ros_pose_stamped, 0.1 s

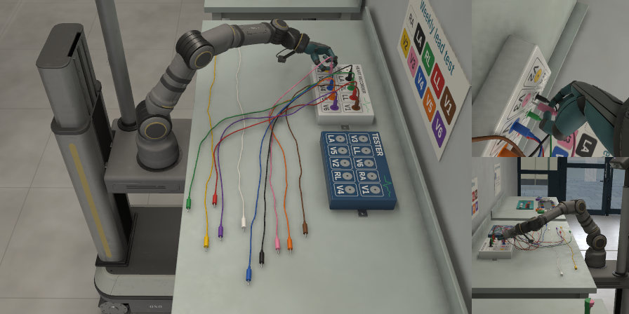R 621 180 937, 54 -69 -47, 79 62 0, 1, tips 15 29 90, 15 48 91, 6 37 53. Base. Camera 333 -1155 1917, -1 69 -72, 100 1 -1
pose: {position: {x: 0.6210, y: 0.1802, z: 0.9369}, orientation: {x: 0.377, y: 0.772, z: -0.223, w: 0.462}}
gripper: {position: 0.0011}
thumb: {thumb_x: 0.0149, thumb_y: 0.0288, thumb_z: 0.0898}
index: {index_x: 0.0153, index_y: 0.0482, index_z: 0.0913}
middle: {middle_x: 0.0058, middle_y: 0.0368, middle_z: 0.0532}
base: {forward: 0.0000, left: 0.0000, turn_left: 0.000}

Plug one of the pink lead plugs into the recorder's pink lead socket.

pose: {position: {x: 0.6210, y: 0.1781, z: 0.9298}, orientation: {x: 0.382, y: 0.772, z: -0.214, w: 0.461}}
gripper: {position: 0.0000}
thumb: {thumb_x: 0.0159, thumb_y: 0.0368, thumb_z: 0.0863}
index: {index_x: 0.0167, index_y: 0.0407, index_z: 0.0876}
middle: {middle_x: 0.0057, middle_y: 0.0368, middle_z: 0.0531}
base: {forward: 0.0001, left: 0.0001, turn_left: 0.000}
